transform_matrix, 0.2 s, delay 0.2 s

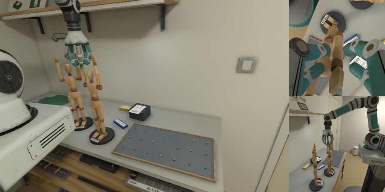R 525 115 449, -2 1 -100, 84 -54 -2, 41, tips 0 -28 147, 27 -9 147, 17 22 147, -17 23 146, -27 -9 147. Camera -141 -408 600, 88 26 -41, 26 -96 -4
matrix: 0.541 0.841 -0.017 0.525 0.841 -0.541 0.008 0.115 -0.003 -0.019 -1.000 0.449; gripper: 0.041; thumb: 0.000 -0.028 0.147; index: 0.027 -0.009 0.147; middle: 0.017 0.022 0.147; ring: -0.017 0.023 0.146; little: -0.027 -0.009 0.147

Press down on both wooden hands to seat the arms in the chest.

matrix: 0.541 0.841 -0.019 0.525 0.841 -0.541 0.008 0.115 -0.004 -0.020 -1.000 0.504; thumb: 0.000 -0.028 0.146; index: 0.027 -0.008 0.147; middle: 0.017 0.023 0.146
